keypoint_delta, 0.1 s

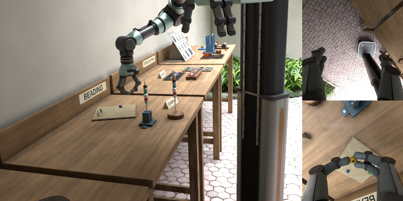R -126 392 1467, 0 100 0, -76 0 -65, 7, tips 0 -13 129, 12 11 130, -12 10 131. L 109 53 705, 0 100 0, -44 0 90, 126, tips 0 75 145, 12 -74 147, -12 -74 147. Base. Camera 501, -2 28 96, 100 7 0

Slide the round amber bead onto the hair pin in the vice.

R515456466497500495507500503t500502498i500497499m500498499 L500500500
